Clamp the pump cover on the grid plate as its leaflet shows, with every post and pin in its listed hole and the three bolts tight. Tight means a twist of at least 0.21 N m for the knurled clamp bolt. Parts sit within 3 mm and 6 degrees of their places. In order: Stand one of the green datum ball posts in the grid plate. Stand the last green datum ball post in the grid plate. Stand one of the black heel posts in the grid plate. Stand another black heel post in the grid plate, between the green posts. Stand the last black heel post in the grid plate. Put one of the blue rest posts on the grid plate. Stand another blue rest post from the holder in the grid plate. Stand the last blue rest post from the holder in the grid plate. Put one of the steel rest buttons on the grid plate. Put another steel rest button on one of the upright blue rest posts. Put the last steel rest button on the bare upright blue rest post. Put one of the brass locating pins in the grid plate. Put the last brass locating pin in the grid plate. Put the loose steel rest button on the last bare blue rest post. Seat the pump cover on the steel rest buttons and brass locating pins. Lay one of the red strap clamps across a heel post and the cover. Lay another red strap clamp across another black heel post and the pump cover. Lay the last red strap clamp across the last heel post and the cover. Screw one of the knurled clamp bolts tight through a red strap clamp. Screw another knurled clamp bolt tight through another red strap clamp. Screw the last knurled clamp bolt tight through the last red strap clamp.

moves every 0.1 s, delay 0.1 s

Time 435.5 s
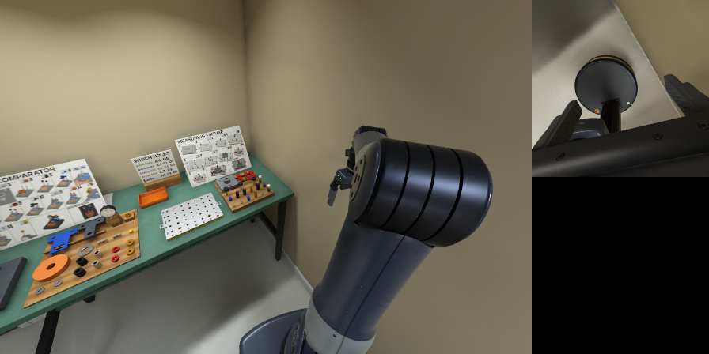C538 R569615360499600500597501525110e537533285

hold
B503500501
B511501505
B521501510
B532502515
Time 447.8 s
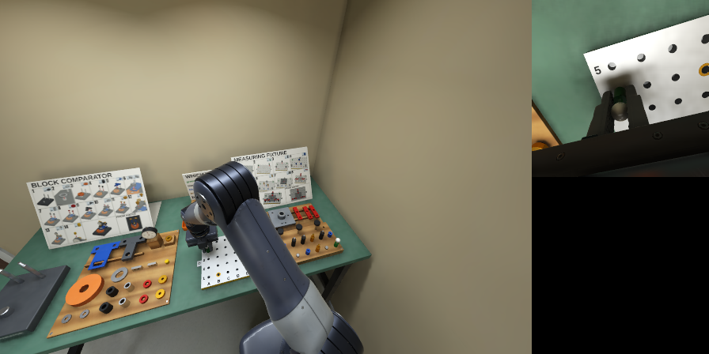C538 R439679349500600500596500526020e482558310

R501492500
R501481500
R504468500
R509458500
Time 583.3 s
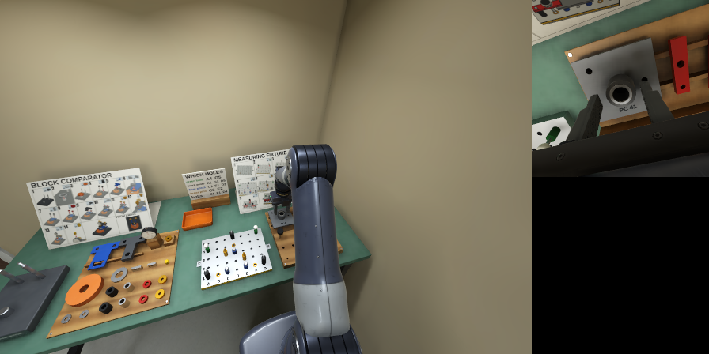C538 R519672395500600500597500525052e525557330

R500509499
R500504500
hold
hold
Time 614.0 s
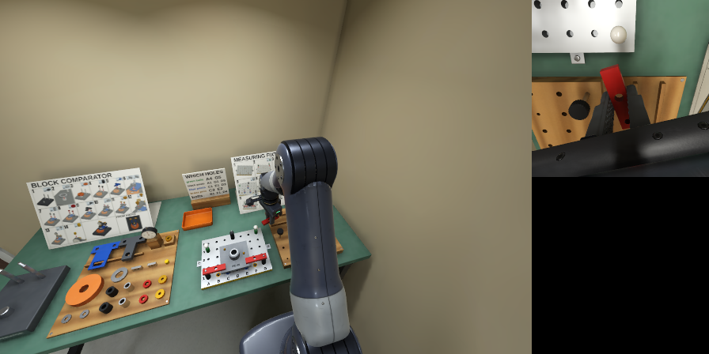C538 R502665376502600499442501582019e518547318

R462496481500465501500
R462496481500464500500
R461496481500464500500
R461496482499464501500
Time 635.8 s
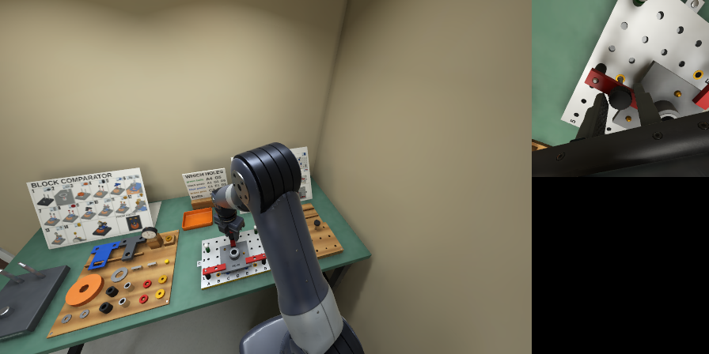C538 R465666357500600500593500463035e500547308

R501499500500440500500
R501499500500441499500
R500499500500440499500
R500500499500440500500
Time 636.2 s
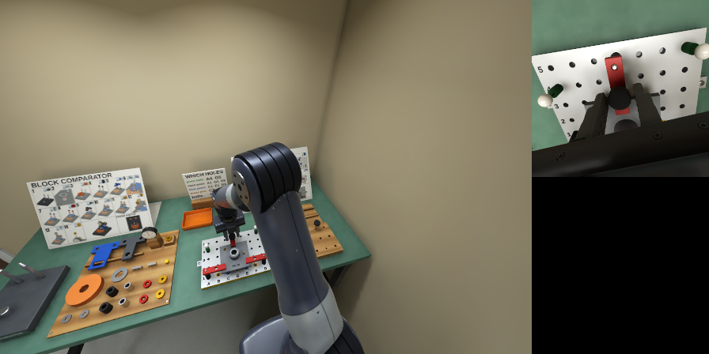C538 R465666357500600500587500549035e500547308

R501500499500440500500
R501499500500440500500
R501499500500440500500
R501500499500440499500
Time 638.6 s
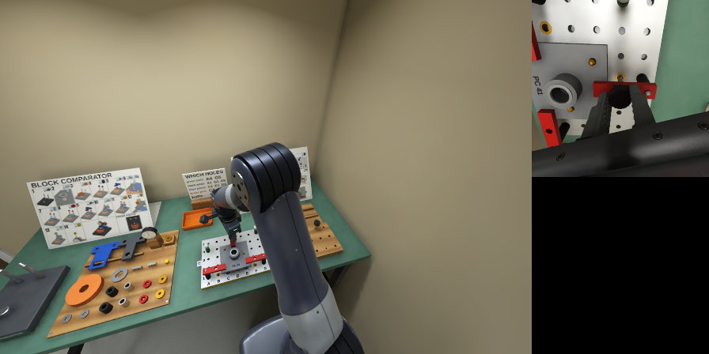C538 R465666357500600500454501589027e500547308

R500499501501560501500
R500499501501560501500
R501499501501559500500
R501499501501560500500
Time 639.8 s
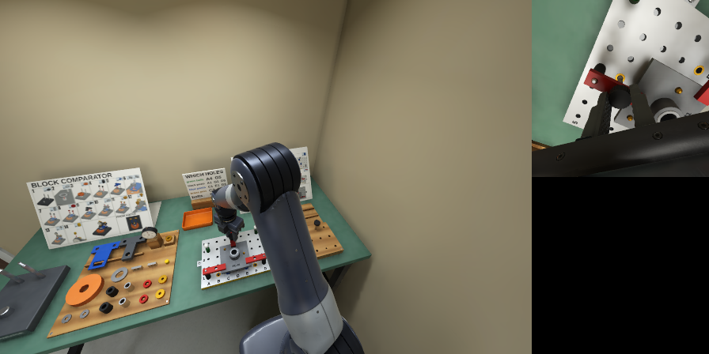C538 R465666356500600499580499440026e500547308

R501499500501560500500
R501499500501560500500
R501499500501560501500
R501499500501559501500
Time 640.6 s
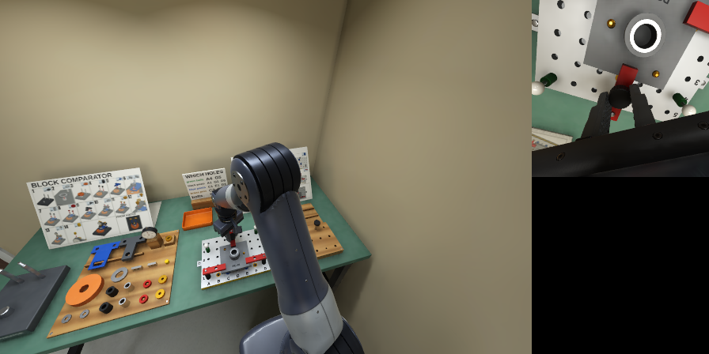C538 R465666357500600499435499424027e500547308

hold
R501499500500500500510
R501499500500500500508
hold
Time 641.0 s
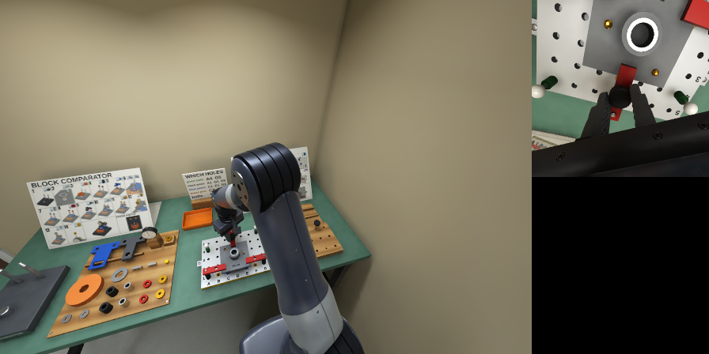C538 R465666357500600499434499425032e500547308

R501500499
R501500499500487500500
R501500499500463500500
R501499499500446500500
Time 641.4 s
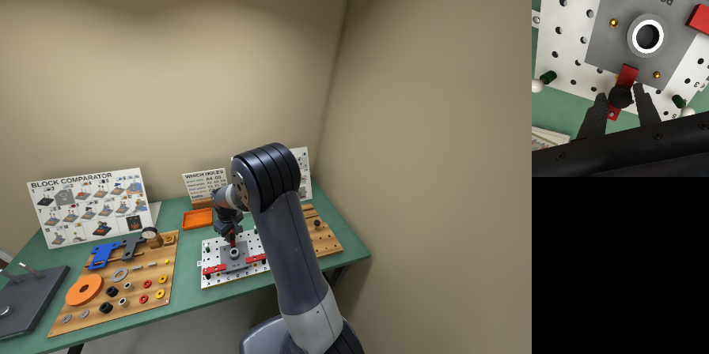C538 R465666357500600499446499416035e500547308

R501499499500441500500
R501499499500441500500
R501499500500441500500
R501499500500440500500
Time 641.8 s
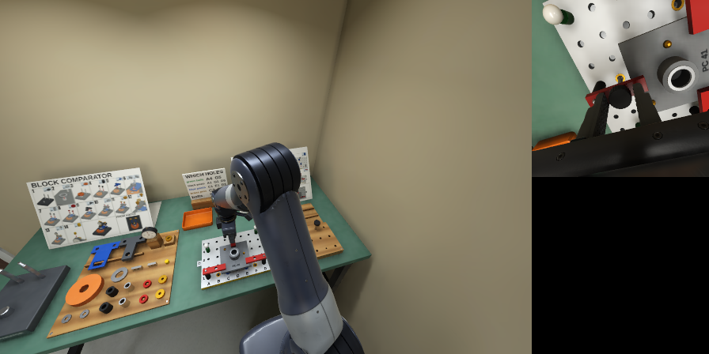C538 R465666356500600499530499405035e500547308

R502500500500440500500
R502500500500440500500
R501499500500441500500
R501499500500440500500
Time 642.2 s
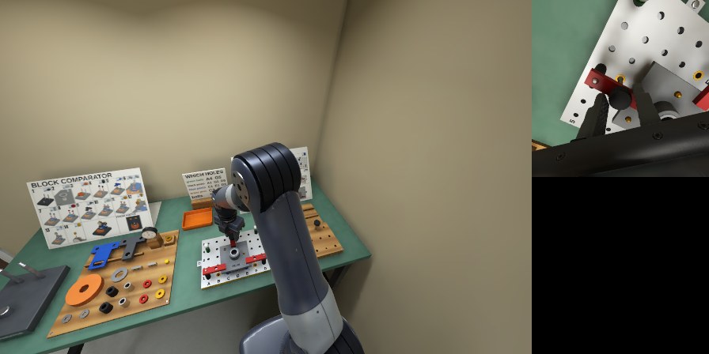C538 R465666357500600500593500464035e500547308

R501499500500441500500
R501500500500441500500
R500500500500440499500
R500499500500440499500
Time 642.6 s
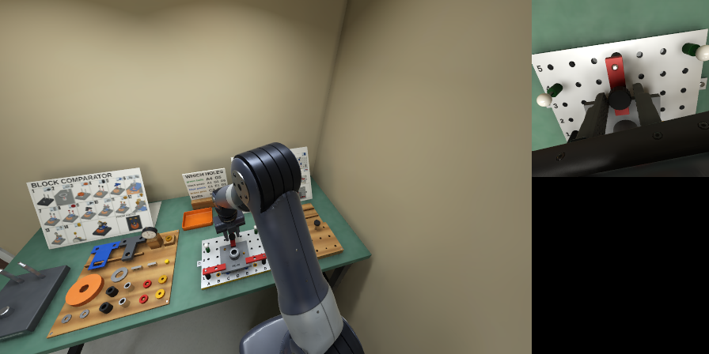C538 R465666357500600500586500551035e500547308

R501499499500441500500
R501499499500441500500
R501499499500440500500
R500499500500440500500
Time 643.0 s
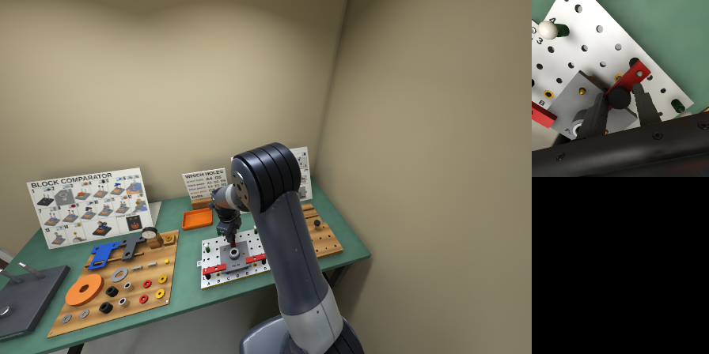C538 R465666357500600500516500599035e500547308

R501500500500440500500
R501500500500439500500
R501499499500440500500
R501499499500440500500
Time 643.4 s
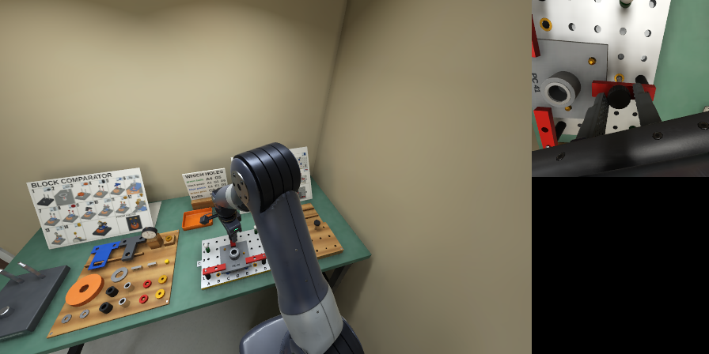C538 R465666357500600500432500573035e500547309

R501500499500442500500
R500500499500441500500
R500499499501440500500
R501499499501453500465
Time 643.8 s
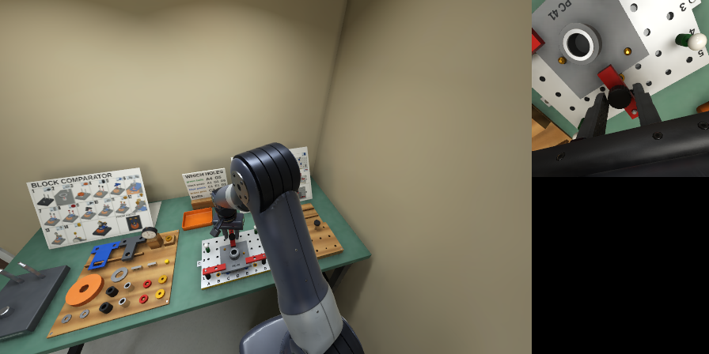C538 R465666357500600499400500493035e500547309

R501499499500477500500
hold
hold
R500499500500514500500
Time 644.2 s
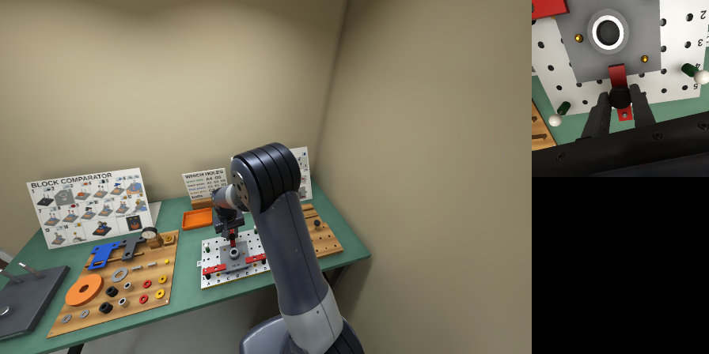C538 R465666356500600500407500462027e500547308

R500499500500538500500
R500499500500554500500
R500499500500560500500
R500499501501560500500
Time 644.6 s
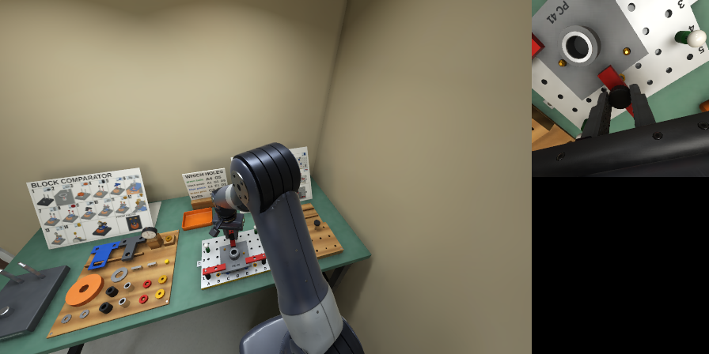C538 R465666357500600499402500519027e500547308

R500499501501562500500
R500499501501561501500
R501499501501561501500
R501500501501560501500
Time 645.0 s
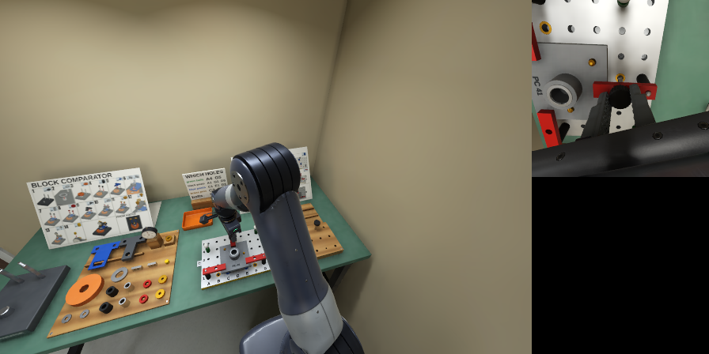C538 R465666357500600500454501589027e500547308

R501500501501561501500
R501500501501561501500
R501500501501560500500
R501500501501561500500
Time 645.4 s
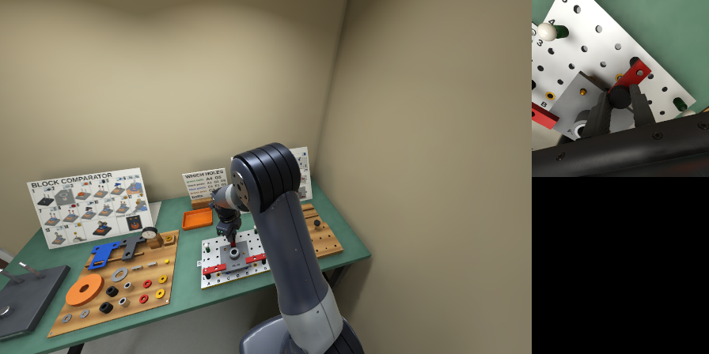C538 R465666357500600499540500592027e500547309

R501500501501561500500
R501500501501561500500
R501500501501560500500
R501500500501561500500
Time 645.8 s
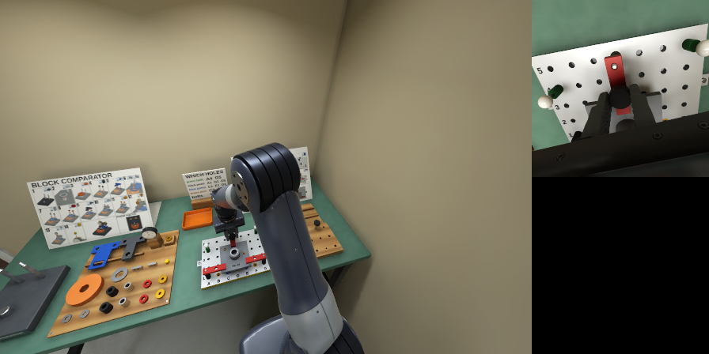C538 R465666357500600499597500526027e500547309

R501500500501560500500
R501500500501561500500
R501500500500560500500
R501500500500560500500
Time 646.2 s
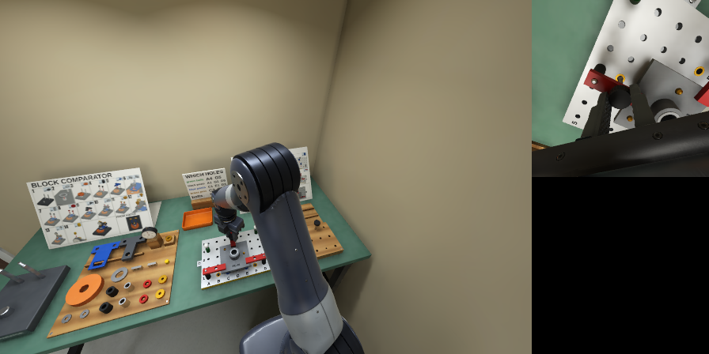C538 R465666356500600499580499440027e500547309

R501500500500560500500
R501500500501560500500
R501500500501560500500
R501500500501560500500
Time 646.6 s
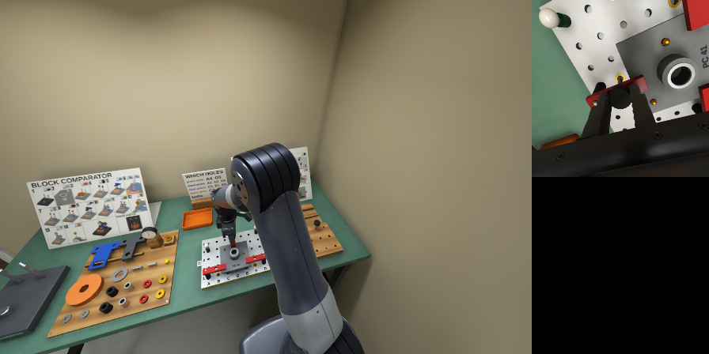C538 R465666356500600499503499400027e500547309

R501500500501560500500
R501500500501546500500
R501500500501522500500
hold
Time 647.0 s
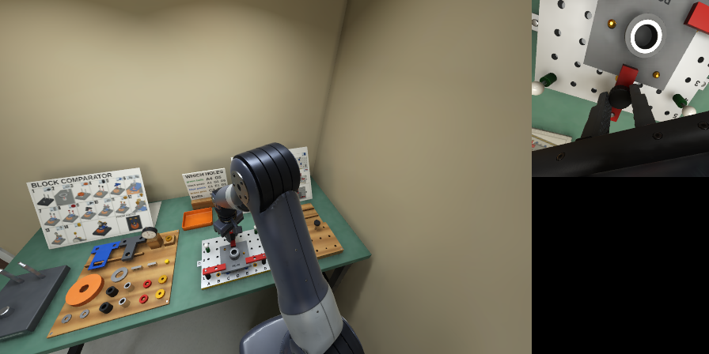C538 R465666357500600499435499424027e500547309

hold
R501499500501500500510
R501499500501500500508
hold
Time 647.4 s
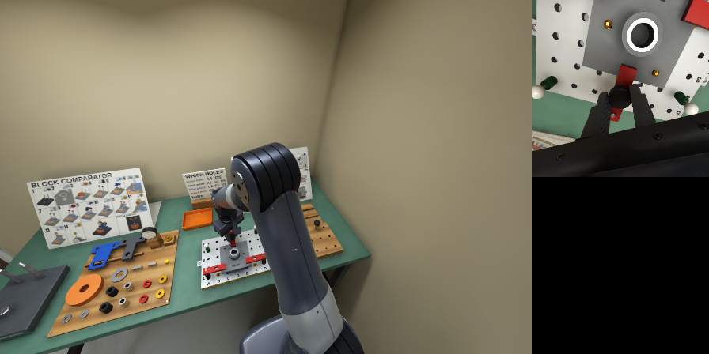C538 R465666357500600499434500425032e500547309

R500500499500500500500
R500500499500496500500
R501499500500475500500
R502499500500453500500
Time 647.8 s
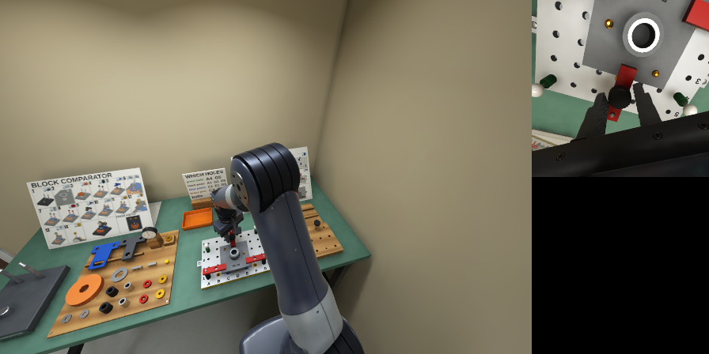C538 R465666356500600500439500421035e500547309

R502499500500443500500
R501500499500442500500
R501500499500441500500
R501499499500441500500
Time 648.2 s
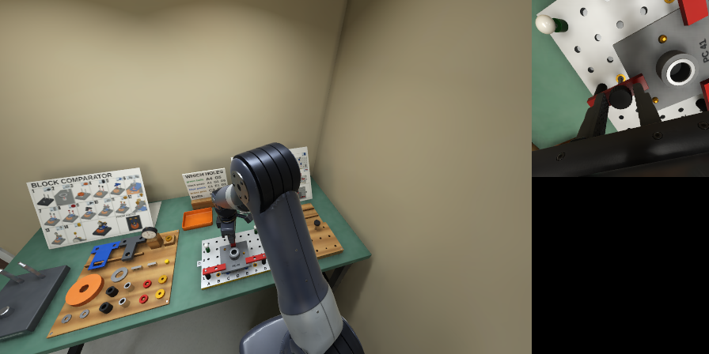C538 R465666356500600500518500402035e500547308

R501499500500442500500
R501499500500442500500
R501500500500442500500
R501500500500441500500
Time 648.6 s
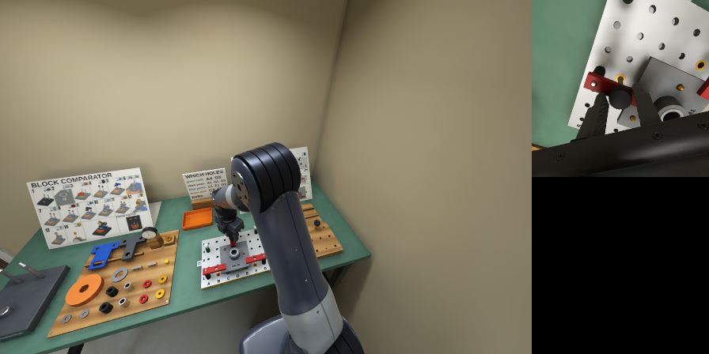C538 R465666357500600500587500451035e500547308

R501499500500441499500
R501499500500441499500
R501499500500440500500
R501500500500442500500
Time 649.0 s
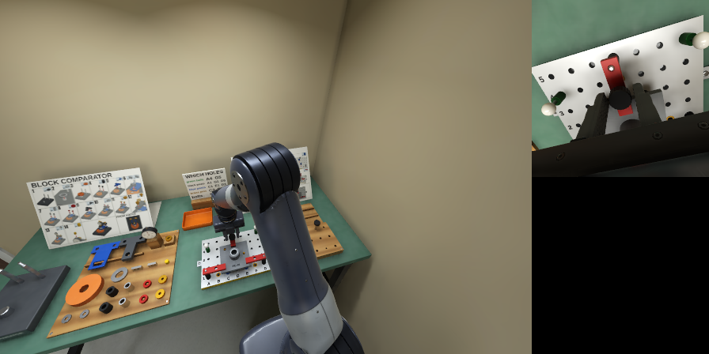C538 R465666357500600500593500538035e500547308

R501499500500442500500
R501499499500441500500
R501499500500441500500
R501500500500442499500
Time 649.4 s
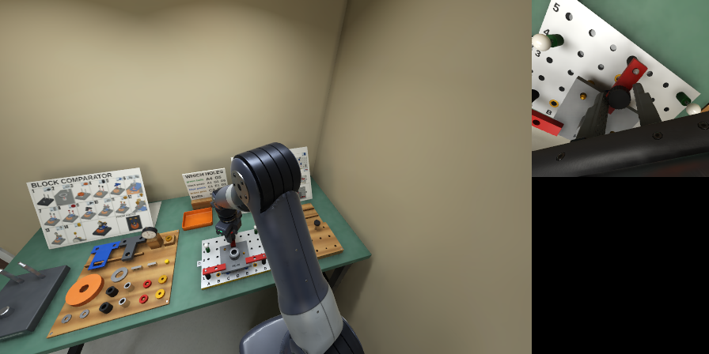C538 R465666357500600500531500595035e500547308

R500500500500441499500
R500499499500441500500
R501499499500440500500
R501499499500440500500
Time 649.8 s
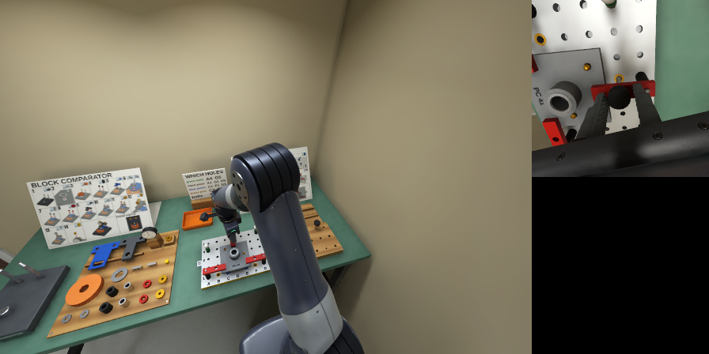C538 R465666357500600500446500584035e500547309

R501500499500441500500
R501500499500442500500
R501499499500441500500
R501499499500446500465
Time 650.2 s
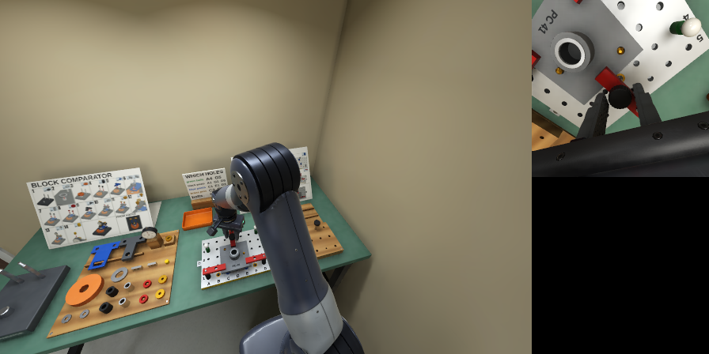C538 R465666357500600500401500511035e500547309

R501499500500466500500
R501500500500487500500
hold
R501499500500504500500
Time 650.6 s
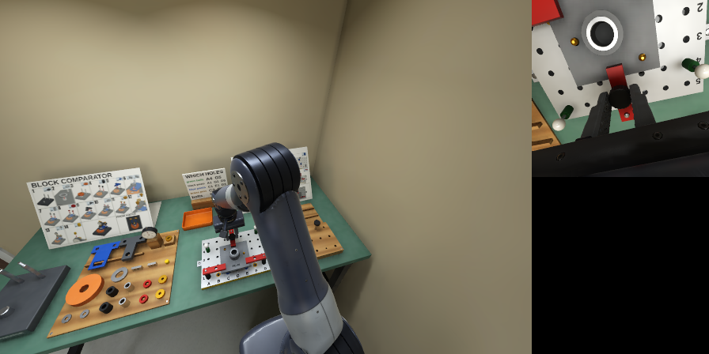C538 R465666357500600499405500469027e500547309

R501499500500525500500
R501499500500547500500
R501499500501557500500
R501499500501559500500
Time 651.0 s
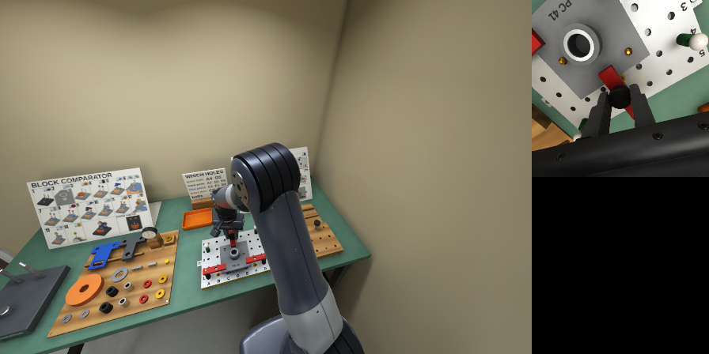C538 R465666357500600499401500516026e500547309

R501499500500558501500
R501499501500559501500
R501499501501559500500
R501499501501559500500
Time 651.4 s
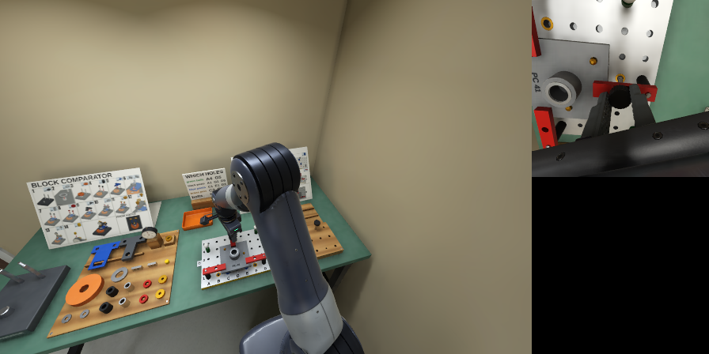C538 R465666357500600499450501586026e500547309

R501499501501559500500
R501499501501560501500
R501499501501558501500
R501499501501559500500
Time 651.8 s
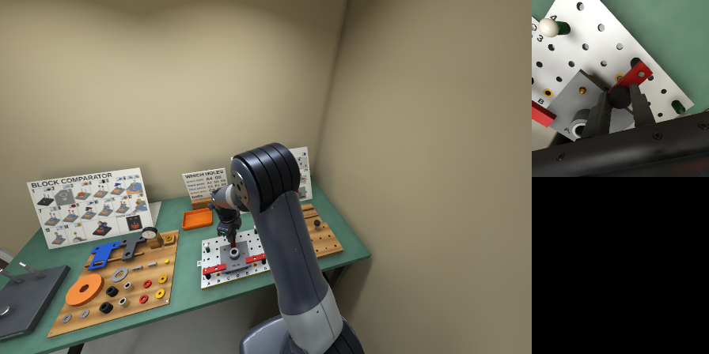C538 R465666357500600499535500594026e500547309

R501499501500560500500
R501499501500560501500
R502499500501559500500
R502499500501560500500
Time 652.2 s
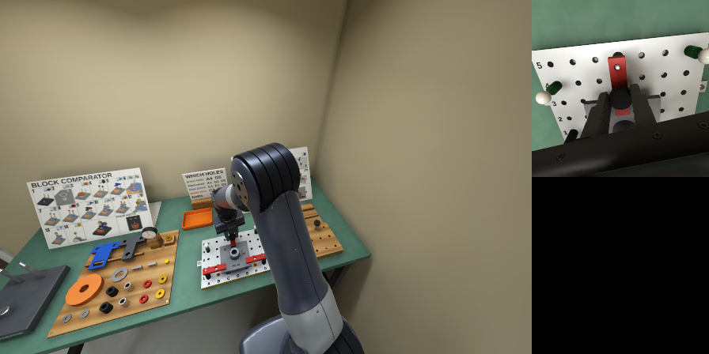C538 R465666357500600499594500533027e500547309

R502499500500560501500
R502499499500561501500
R501499499500560500500
R501499499500560500500
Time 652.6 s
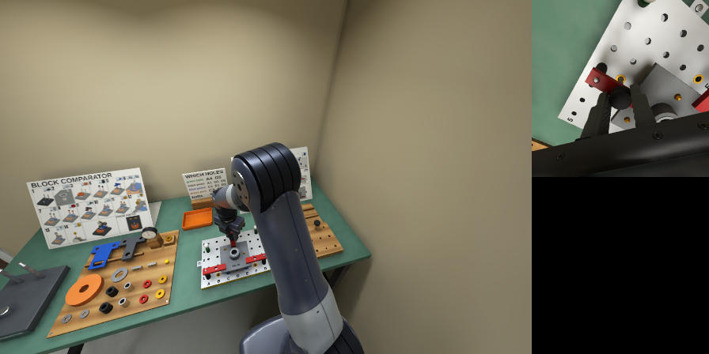C538 R465666357500600500585500448028e500547308

R501500499500560500500
R500500499500560500500
R500500499500561500500
R500499500500559501500
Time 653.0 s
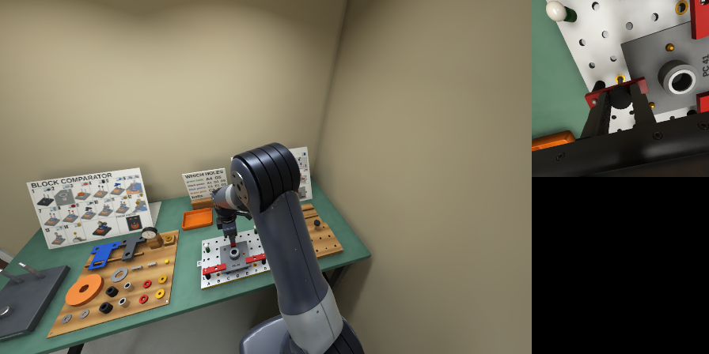C538 R465666356500600499514499401028e500547309

R501499500501560501500
R501499500500556500500
R501499500500536500500
R501500500500513500500
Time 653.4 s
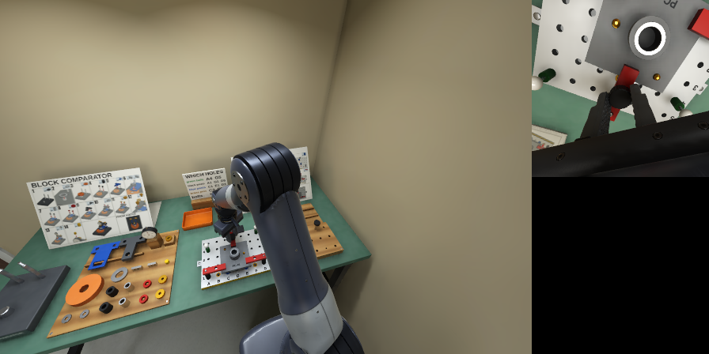C538 R465666357500600499437499422027e500547309

hold
hold
R501500500500501500510
R501500500500501500508
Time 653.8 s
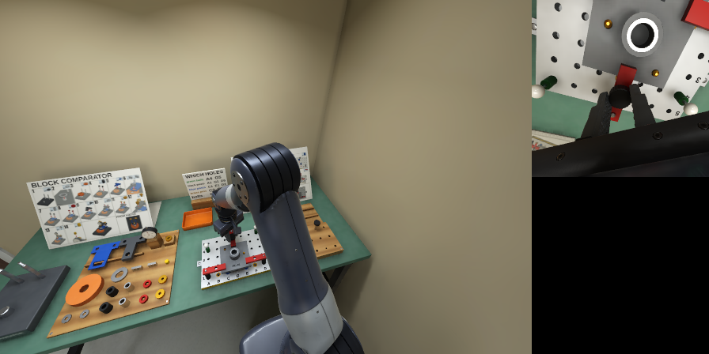C538 R465666357500600499434499425027e500547309

hold
R501499499
R501497499
R501488499
R503478500500498500500
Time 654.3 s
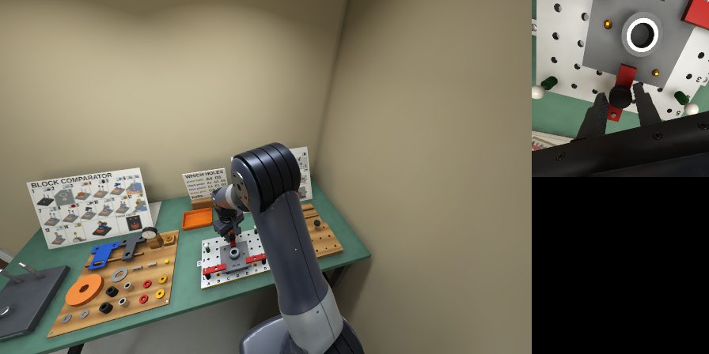C538 R465666356500600499433499425035e500547308

R512477502500487500500
R521482503500476500500
R527490504500469500500
R529496505500466500500
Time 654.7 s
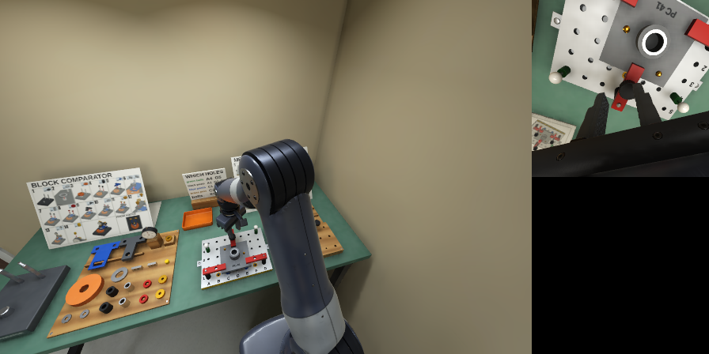C538 R469658357500600499448499414035e505543304

R530499505500465499500
R530500505500466499503
R530501505500466500500
R530501505500466500500
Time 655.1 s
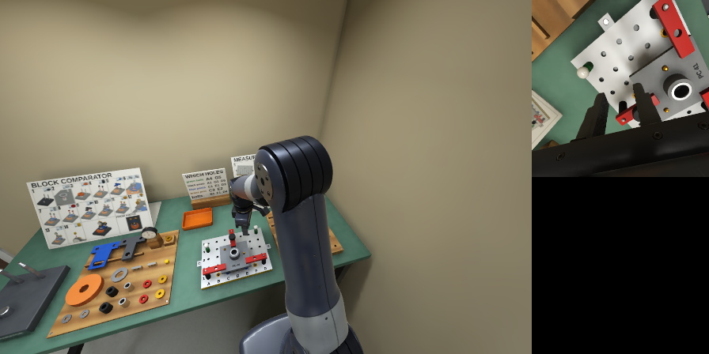C538 R482657360500600499497499400038e511541304

R529501505500466499500
R530501505500466499500
R530500505500466500500
R530500505500465500500
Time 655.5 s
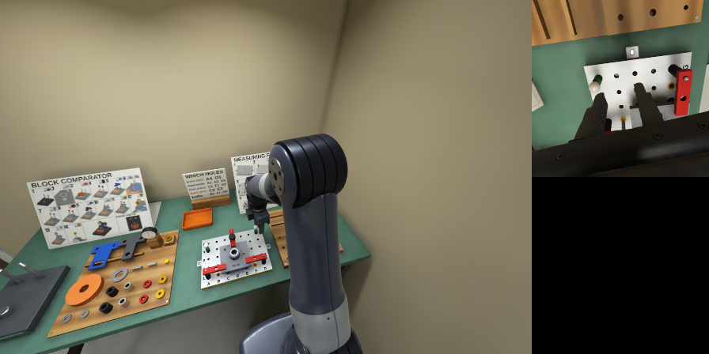C538 R494658362500600500546499411038e516540305

R530501505500466499500
R530501505500465499500
R529501505500466499500
R530500506500465500500
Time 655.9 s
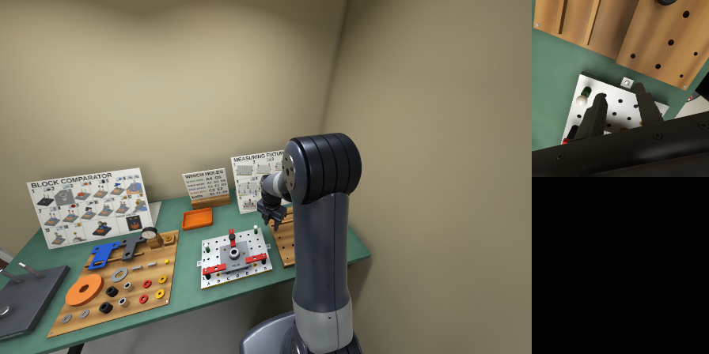C538 R507658365500600500584500446038e521540305

R530500506500465500500
R530501505500466499500
R529501505500466499500
R530501505500465499500
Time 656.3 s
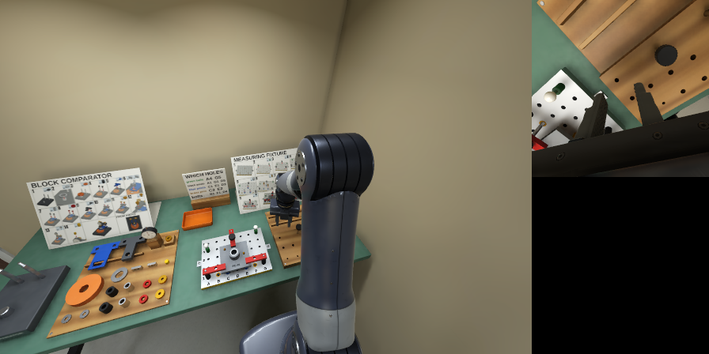C538 R520658367500600500600500494038e526540307

R529502505500466499500
R528504504500467499500
R524508504499471500500
R518511503500477500500
